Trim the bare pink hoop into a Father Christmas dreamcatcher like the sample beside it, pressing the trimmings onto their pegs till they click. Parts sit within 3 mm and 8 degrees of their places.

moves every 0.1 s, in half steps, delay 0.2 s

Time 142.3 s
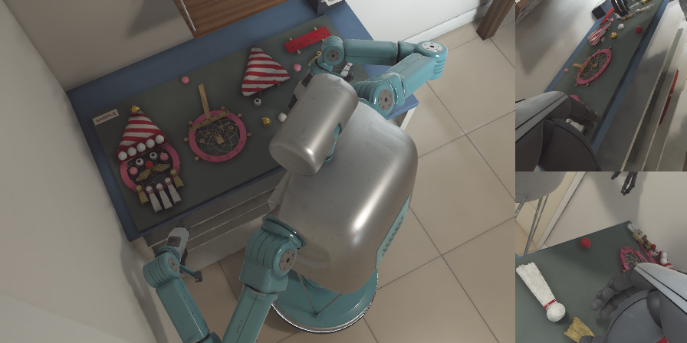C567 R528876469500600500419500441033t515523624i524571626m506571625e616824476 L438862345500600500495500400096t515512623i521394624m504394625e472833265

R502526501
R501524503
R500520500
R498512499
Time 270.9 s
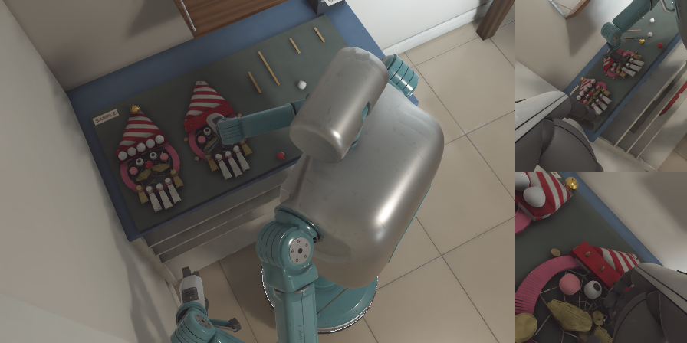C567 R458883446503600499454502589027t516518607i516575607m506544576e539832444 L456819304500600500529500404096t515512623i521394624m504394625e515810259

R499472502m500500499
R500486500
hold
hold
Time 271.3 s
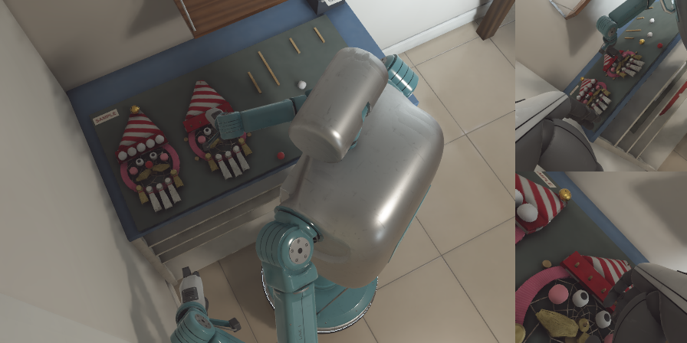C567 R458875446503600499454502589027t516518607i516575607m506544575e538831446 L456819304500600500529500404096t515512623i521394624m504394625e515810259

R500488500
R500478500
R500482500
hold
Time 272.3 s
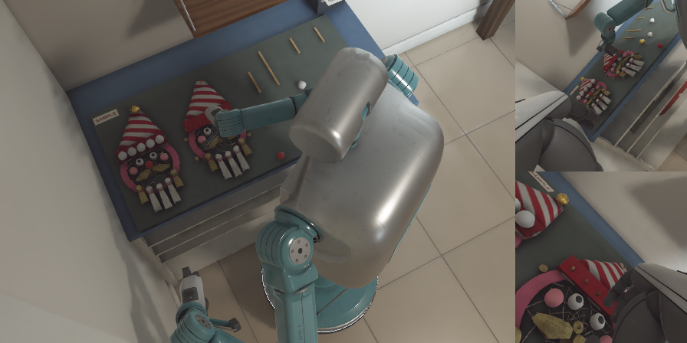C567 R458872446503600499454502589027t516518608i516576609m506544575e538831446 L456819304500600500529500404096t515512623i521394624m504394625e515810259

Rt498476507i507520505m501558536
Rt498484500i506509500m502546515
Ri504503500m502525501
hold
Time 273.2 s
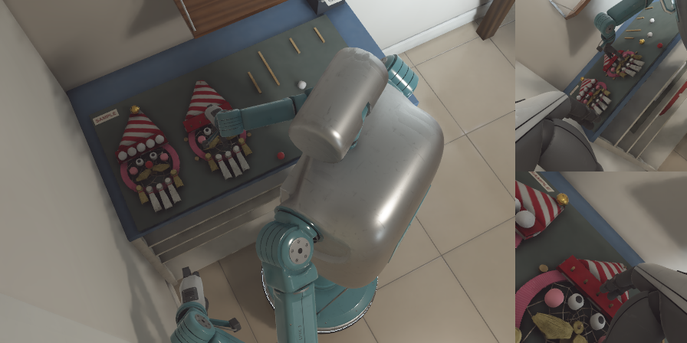C567 R458872446503600499454502589096t515488623i524606624m507606625e538831446 L456819304500600500529500404096t515512623i521394624m504394625e515810259

R539482487499472502500i500488500m500488500
R564490478499452502500t500510499i500490499m500488500
R583496471499438502500t500510499i500489500m500488500
R591498468500434500500t500512500i500488500m500488500e602494567
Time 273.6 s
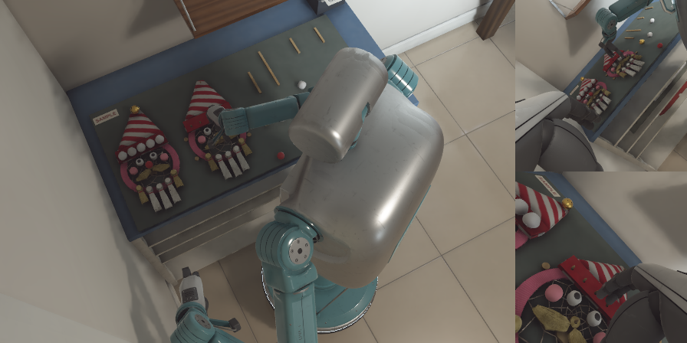C567 R462870444503600499446502584076t515503625i524592626m507595625e542832449 L456819304500600500529500404096t515512623i521394624m504394625e515810259

R593498467500432500500t500511500i500488500m500488500e601480569
R593502467499432502500t500504500i500495500m500494500e600468566
R593504467497432501500t500502500i500496500m500495500e594460564
R593508467498432499500t500499500i500499500m500499500e585450560
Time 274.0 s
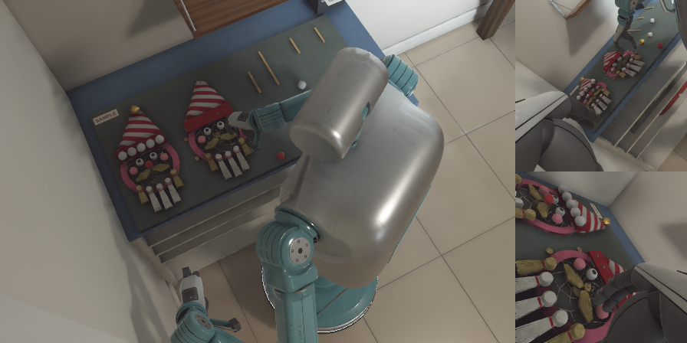C567 R480869438502600501414501551048t515516624i524578625m507580625e563831462 L456819304500600500529500404096t515512623i521394624m504394625e515810259

R589510467498434499500t500504500i500497500m500498500e577444554
R584510469497438501500t500502500i500499500m500498500e565440546
R564514478497452501500t500502500i500498500
R538522488498472499500i500501500
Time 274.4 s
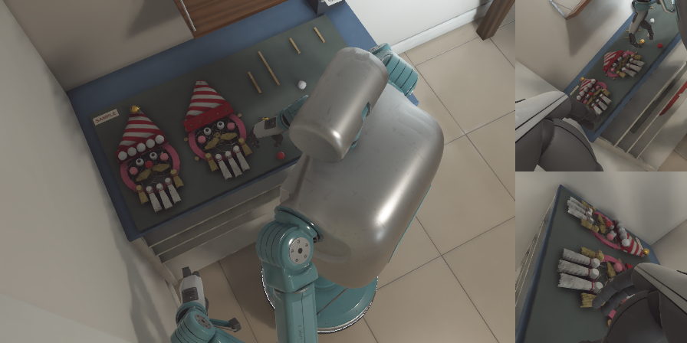C567 R499870431501600501400501504043t515518624i524574625m507576625e582821474 L456819304500600500529500404096t515512623i521394624m504394625e515810259

R515522496498488499500
R505512498
hold
hold
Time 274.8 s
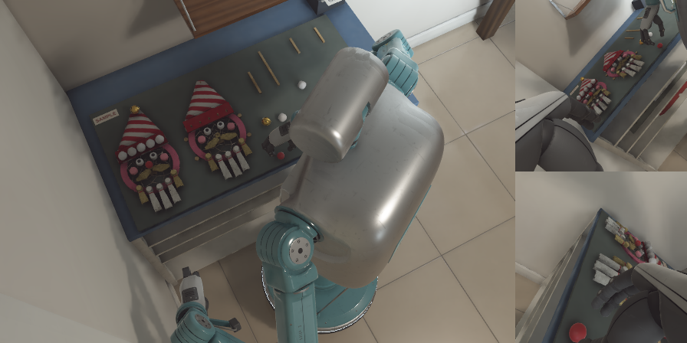C567 R508873428500600500402500481040t515519624i524574625m506575625e588815479 L456819304500600500529500404096t515512623i521394624m504394625e515810259

hold
hold
hold
R497500501
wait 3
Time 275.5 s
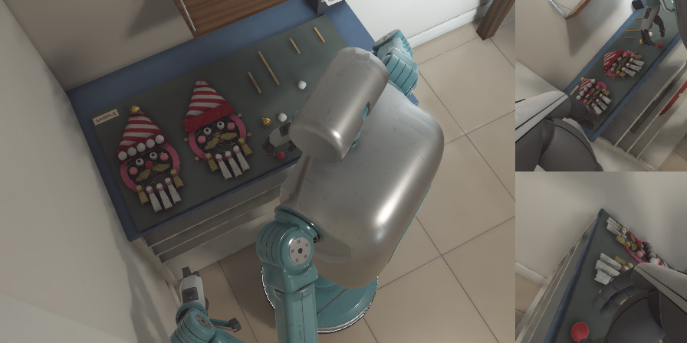C567 R509874428500600500402500480040t515519624i524574625m506575625e588815479 L456819304500600500529500404096t515512623i521394624m504394625e515810259

R500516500502500501500
R500534500
R500540500
R500534500500498500500
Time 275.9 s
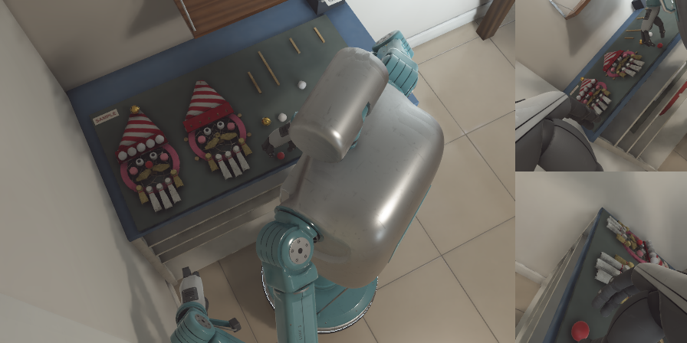C567 R508876428500600500402500480040t515519624i524574625m506574625e588816478 L456819304500600500529500404096t515512623i521394624m504394625e515810259

R500520500
hold
hold
hold
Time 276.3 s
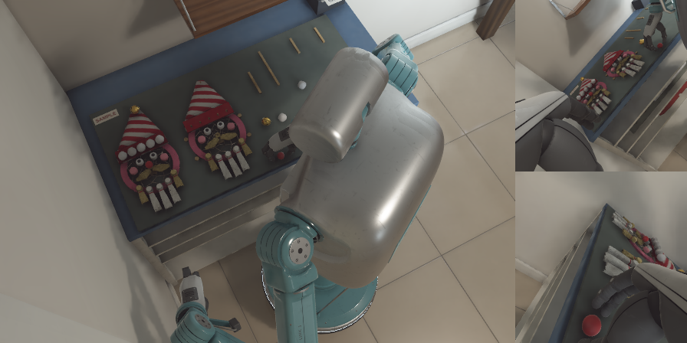C567 R508882428500600500402500479040t515519624i524574625m506574625e588818476 L456819304500600500529500404096t515512623i521394624m504394625e515810259

hold
Rt500503500i500497500m500497500
Rt500505500i500495500m500495500
Ri500495500m500495500
Rt500504500i500495500m500495500
Rt500504500i500495500m500495500
Rt500504500i500495500m500495500
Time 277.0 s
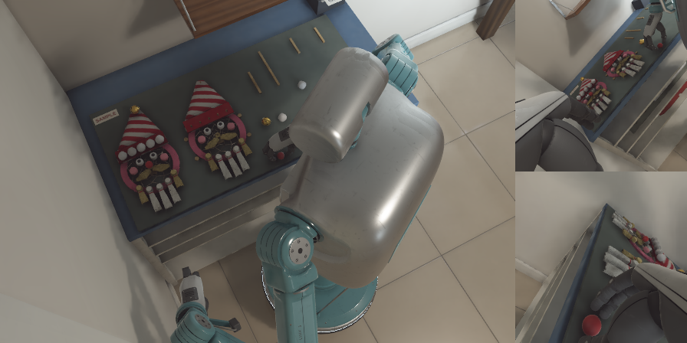C567 R508882428500600500402500479032t516523624i524570625m506570625e588818476 L456819304500600500529500404096t515512623i521394624m504394625e515810259

Rt500504500i500495500m500495500
Rt499504500i500495500m500495500
Rt499505500i500495500m500495500
Rt499500500i500499500m500495500
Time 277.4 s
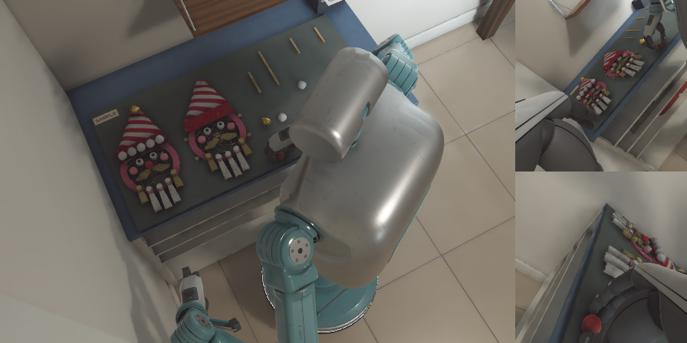C567 R508882428500600500402500479021t516528624i524564625m506564625e588818476 L456819304500600500529500404096t515512623i521394624m504394625e515810259

Rt501504499i499498499m500499499
Rt501508497i499497498m500498498
R500498500t501507498i499498499m500500499
R497484501m500498499
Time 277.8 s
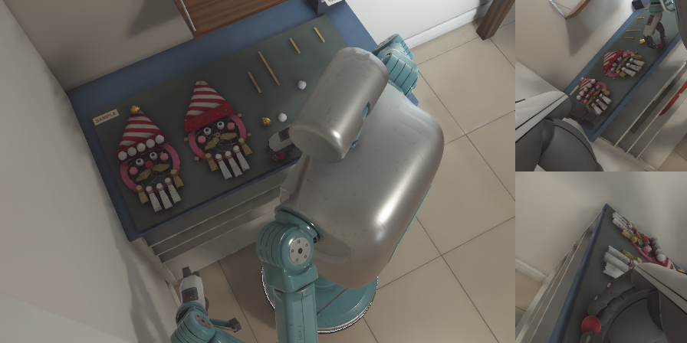C567 R508882428500600500402500479018t515528625i524561626m507561626e588818476 L456819304500600500529500404096t515512623i521394624m504394625e515810259

R489466504
R469462510500496500500i500497499
R448466519500492500500
R422474529500488500500
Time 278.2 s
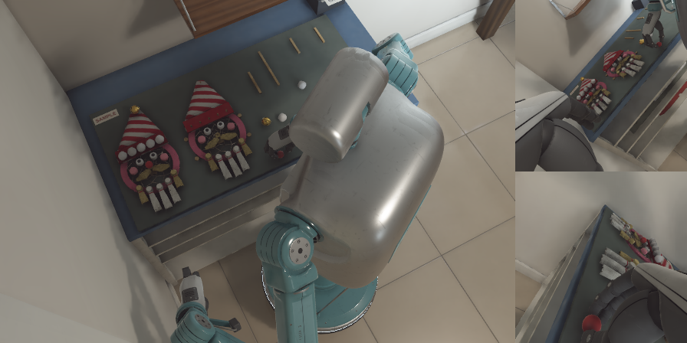C567 R507879428500600500402500479017t515530624i524562625m507562625e588817477 L456819304500600500529500404096t515512623i521394624m504394625e515810259

R404480534500486500500
R396486537500486500500i499497499
R396490537500486500500t501506499
R398492538500484500500t501507498i499496499m499497498
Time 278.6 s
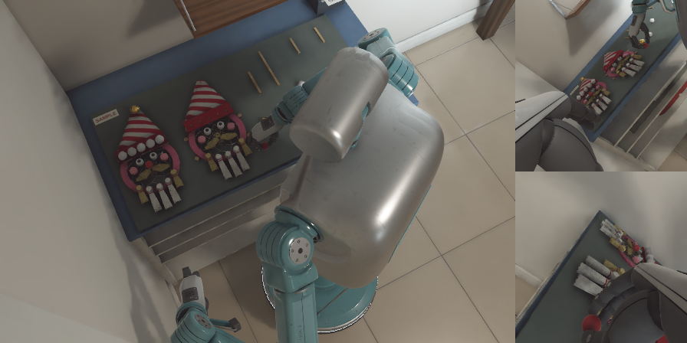C567 R495873433500600501404500473017t515530624i524562625m507562625e575815481 L456819304500600500529500404096t515512623i521394624m504394625e515810259

R398496538500484500500
R403498536500486500500m500497499
R412500531499488502500e423480490
R439512523499492502500t499496502i501502501m501502502
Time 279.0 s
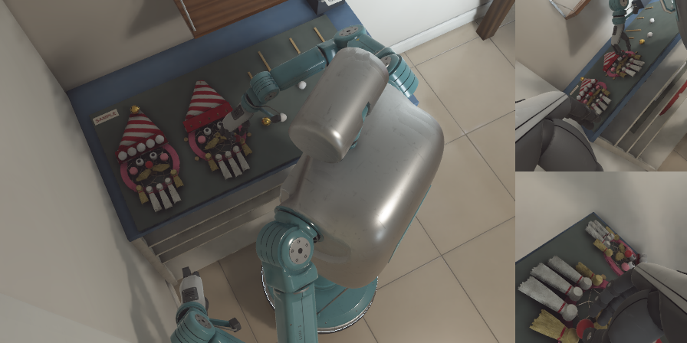C567 R471871441501600500408501461010t516534623i523559624m506559623e557812481 L456819304500600500529500404096t515512623i521394624m504394625e515810259

R468520514500496500500t499498502i501499501m500498501
R489518504500498500500t499500502m500497501
R497506501t500503500i500496500m500496500
Rt500505500i500496500m500496500
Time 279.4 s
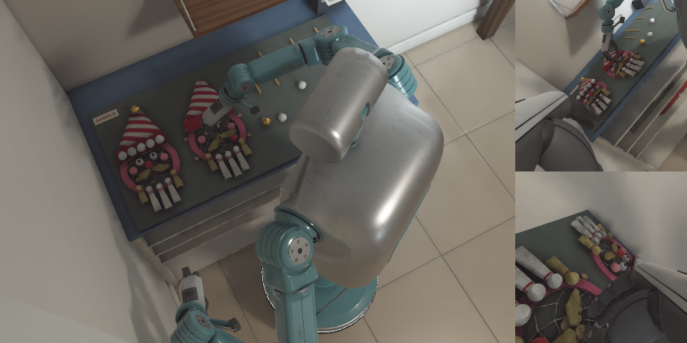C567 R457873446501600500411500455011t515534624i524559625m507559625e545810479 L456819304500600500529500404096t515512623i521394624m504394625e515810259

Rt500505500i500496500m500495500
Ri500495500
Rt500504500i500496500m500497500
R503494499t500501500i499500500m500499500
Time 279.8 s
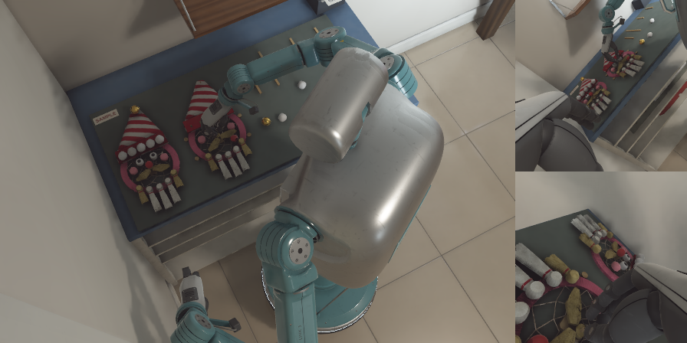C567 R457874447500600500411500455003t515537624i524555625m506555625e545810478 L456819304500600500529500404096t515512623i521394624m504394625e515810259

R509486500t500505498i499498499m500497499
R512478499t500508497i499496498m499495498
R513478499i499496499
R509484500t500503500i500499500m500499500
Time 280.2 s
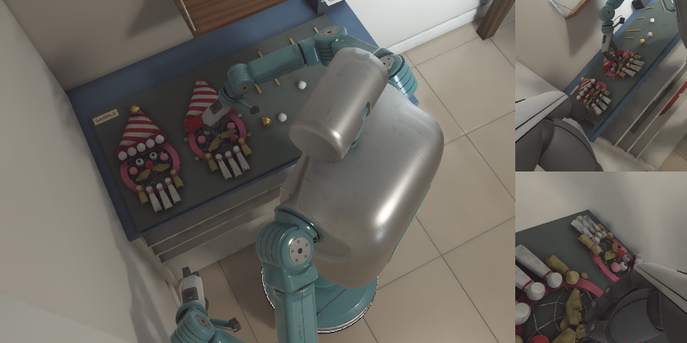C567 R458873446500600500411500455000t515541624i524552625m507551625e545810479 L456819304500600500529500404096t515512623i521394624m504394625e515810259

hold
Rt500503499
Ri499498500m500498499
hold
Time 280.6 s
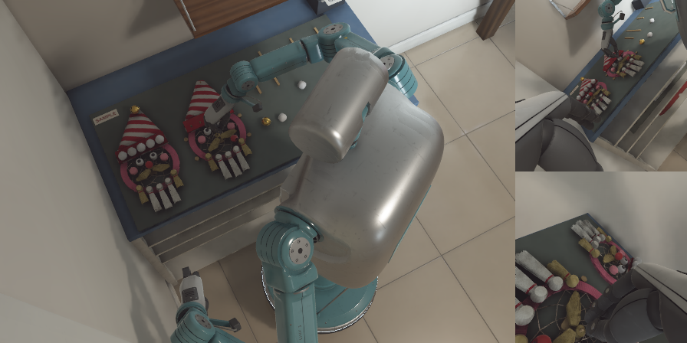C567 R460870446500600500411500455000t515542624i524551625m506550625e547809481 L456819304500600500529500404096t515512623i521394624m504394625e515810259

hold
Rt500498501i501506502m499498498
Rt499481504i501523504m498489484
Rt499469503i497537502m498487467
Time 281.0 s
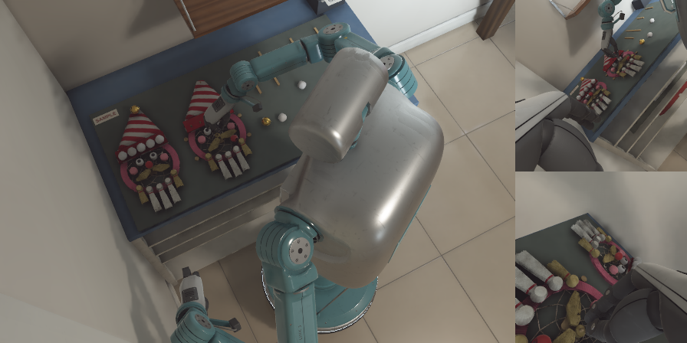C567 R460870446500600500411500455000t515541624i523551626m506550625e547809481 L456819304500600500529500404096t515512623i521394624m504394625e515810259

Rt501461500i494540498m500494460
Rt501469497i492531495m501504468
Rt501475495i495519495
Ri497509497m501503494
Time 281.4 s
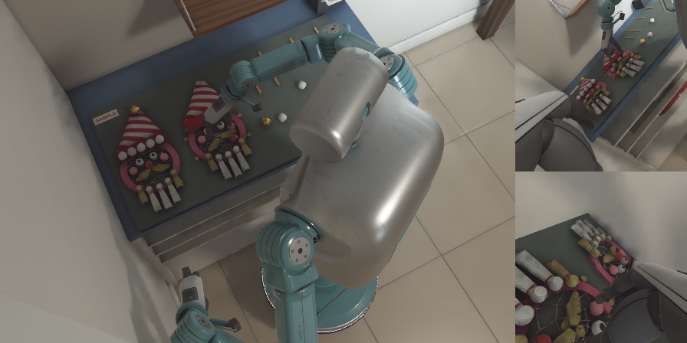C567 R460870446500600500411500455044t515506627i520593628m505538586e547809481 L456819304500600500529500404096t515512623i521394624m504394625e515810259

Rm501501498
hold
hold
R502494501497498497500t499509501i499496501
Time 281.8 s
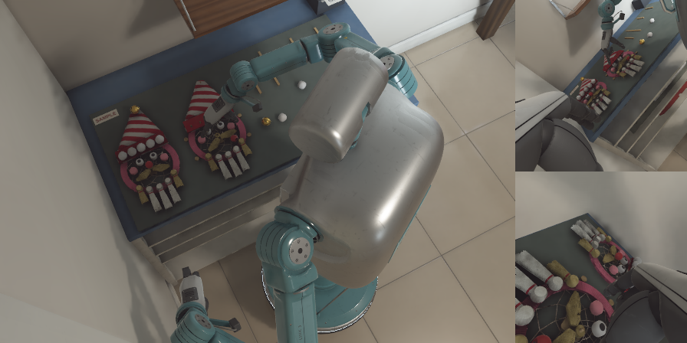C567 R460870446500600500411500455071t516488623i516605624m506543575e547809481 L456819304500600500529500404096t515512623i521394624m504394625e515810259

R504490502495494491500t499515502i499491502
R505494502489490484500t500516501i500489501
R505502502485488476500t500513500i500487500
R506508501482486472500t500511500i500489500
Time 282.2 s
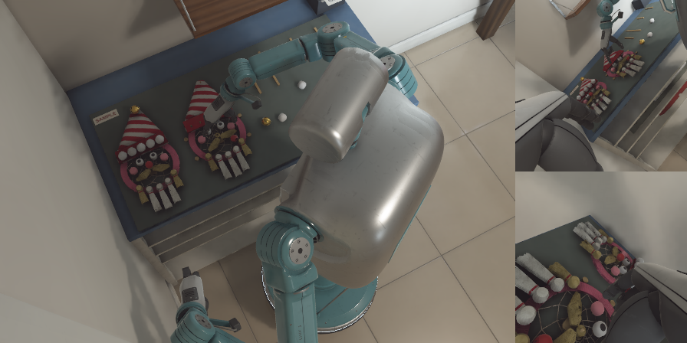C567 R460868446504600498412503452057t515499624i515599625m506543575e546808481 L456819304500600500529500404096t515512623i521394624m504394625e515810259

R506510501482484472500t500513500i500488500
R509512500483482470500t500514500i500488500
R508510501483484469500t500511500i500488500
R506512501485484469500t500499500i500495500
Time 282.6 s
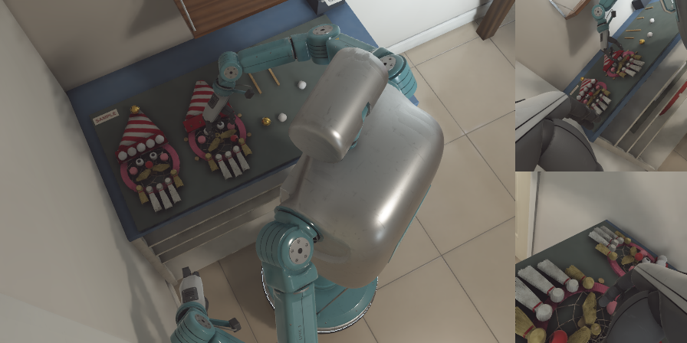C567 R463870446525596486419513442034t515514625i515583625m506543575e539807478 L456819304500600500529500404096t515512623i521394624m504394625e515810259

R504514500488486473500t500502499i500496499m500500499
R504516500493490482500t500499500i500498500m500501500
R504518500496494489500t500503500i500496500
Rt500500501i500499500
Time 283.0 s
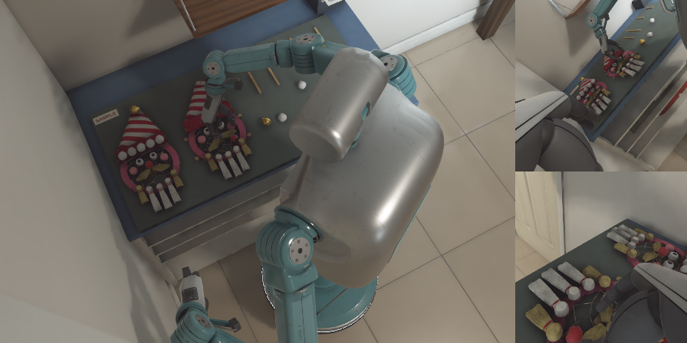C567 R465872446545587480430521432024t515520624i515574625m506543574e527806469 L456819304500600500529500404096t515512623i521394624m504394625e515810259

R502504501t500504500i500496500m500500499
Rt500502500i500498500m500499500
R500502500t500504499i500497500
Rt501508499i501494499m500500498
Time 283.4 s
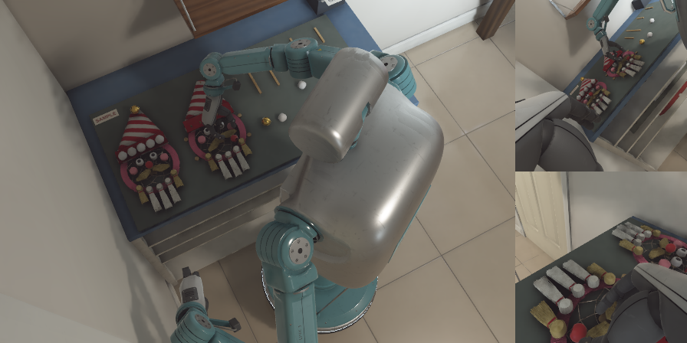C567 R465874446548585480432523431020t515522625i515571625m506544574e523806466 L456819304500600500529500404096t515512623i521394624m504394625e515810259

Rt499500500i499500500m500501500
Rt500498500
R502502501t499495501i499505501
R507512499t500497500m500500501
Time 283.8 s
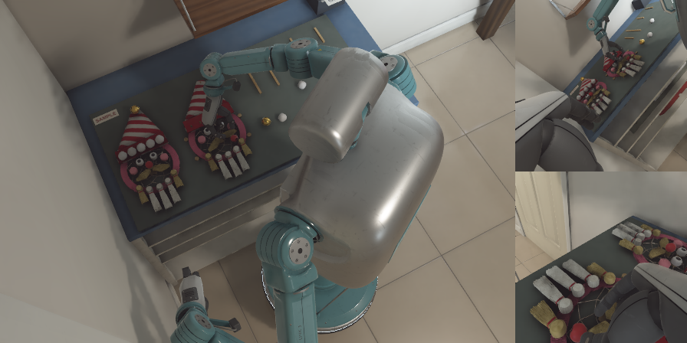C567 R465874446548585481432523431015t515526624i515568625m507544573e523806466 L456819304500600500529500404096t515512623i521394624m504394625e515810259

R511522496t500498500
R513528495
R514526493498500499500
R513524495
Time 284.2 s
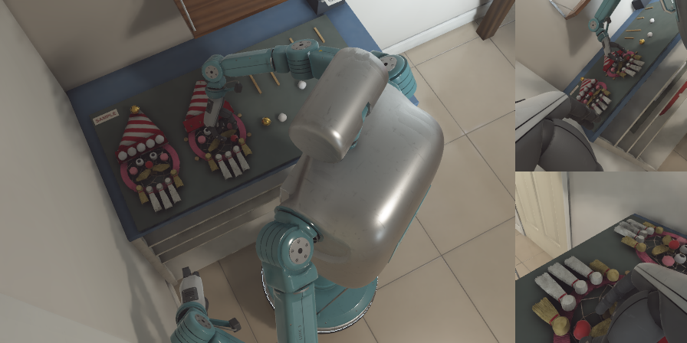C567 R467877445548585480431523431021t515522624i515572626m507544574e524807466 L456819304500600500529500404096t515512623i521394624m504394625e515810259

R512520497
R508512497
hold
hold
